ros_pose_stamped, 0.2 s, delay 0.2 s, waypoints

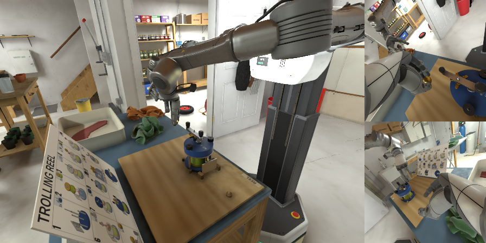R 537 -301 213, -41 71 -57, 87 50 0, 21, tips 14 25 134, 17 77 135, 7 47 80, -11 44 71. L 600 -46 196, 1 -1 -100, 43 90 0, 17, tips 16 -34 134, 26 -67 135, 6 -67 135, -11 -47 60. Base. Camera 852 558 498, -39 -82 -43, -89 44 -4
right_pose: {position: {x: 0.5368, y: -0.3009, z: 0.2128}, orientation: {x: -0.444, y: -0.767, z: -0.231, w: 0.401}}
right_gripper: {position: 0.0209}
right_thumb: {thumb_x: 0.0143, thumb_y: 0.0245, thumb_z: 0.1342}
right_index: {index_x: 0.0166, index_y: 0.0766, index_z: 0.1353}
right_middle: {middle_x: 0.0066, middle_y: 0.0466, middle_z: 0.0801}
right_ring: {ring_x: -0.0108, ring_y: 0.0439, ring_z: 0.0713}
left_pose: {position: {x: 0.6001, y: -0.0461, z: 0.1956}, orientation: {x: 0.220, y: 0.975, z: -0.002, w: 0.004}}
left_gripper: {position: 0.0171}
left_thumb: {thumb_x: 0.0158, thumb_y: -0.0340, thumb_z: 0.1342}
left_index: {index_x: 0.0256, index_y: -0.0673, index_z: 0.1350}
left_middle: {middle_x: 0.0062, middle_y: -0.0673, middle_z: 0.1347}
left_ring: {ring_x: -0.0106, ring_y: -0.0466, ring_z: 0.0605}
base: {forward: 0.0000, left: 0.0000, turn_left: 0.000}

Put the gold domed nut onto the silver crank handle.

right_pose: {position: {x: 0.5370, y: -0.3005, z: 0.2131}, orientation: {x: -0.447, y: -0.763, z: -0.231, w: 0.406}}
right_gripper: {position: 0.0199}
right_thumb: {thumb_x: 0.0147, thumb_y: 0.0247, thumb_z: 0.1342}
right_index: {index_x: 0.0161, index_y: 0.0768, index_z: 0.1352}
right_middle: {middle_x: 0.0066, middle_y: 0.0468, middle_z: 0.0804}
right_ring: {ring_x: -0.0108, ring_y: 0.0440, ring_z: 0.0710}
left_pose: {position: {x: 0.5625, y: -0.0070, z: 0.2183}, orientation: {x: 0.346, y: 0.938, z: -0.001, w: -0.003}}
left_gripper: {position: 0.0031}
left_thumb: {thumb_x: 0.0148, thumb_y: -0.0445, thumb_z: 0.1312}
left_index: {index_x: 0.0248, index_y: -0.0620, index_z: 0.1338}
left_middle: {middle_x: 0.0072, middle_y: -0.0633, middle_z: 0.1337}
base: {forward: -0.0003, left: 0.0000, turn_left: 0.000}
